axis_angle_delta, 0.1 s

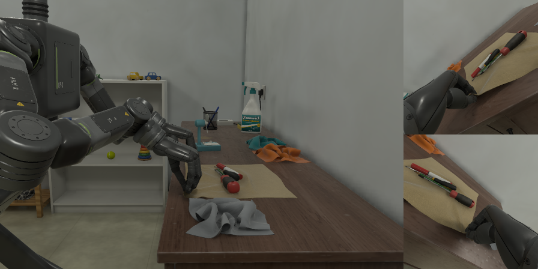R 433 -175 828, 17 -1 -99, 99 -1 17, 0, tips 12 41 125, 19 47 124, 3 49 126, -13 47 121, -28 49 110. L 433 80 829, 30 0 -95, -95 1 -30, 0, tips 15 -42 125, 22 -55 127, 3 -48 126, -13 -47 122, -27 -49 110. Base. Camera 429 -964 1108, 5 98 -18, 100 -4 1

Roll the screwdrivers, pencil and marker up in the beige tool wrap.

right position: -0.6 0.0 -0.5; rotation: 0.03 -0.91 0.41 0.1; thumb: 0.5 2.3 -0.9; index: 0.1 -1.0 -0.4; middle: 0.2 -0.7 -0.4; ring: 0.0 0.0 0.0; little: 0.0 0.0 0.0
left position: -0.7 0.0 -0.6; rotation: -0.02 -1.00 0.09 0.6; thumb: 0.1 -2.3 -0.9; index: -0.2 1.5 -0.6; middle: 0.1 0.7 -0.4; ring: 0.0 -0.1 0.0; little: 0.0 0.0 0.0
base: 0.0 0.0 0.0
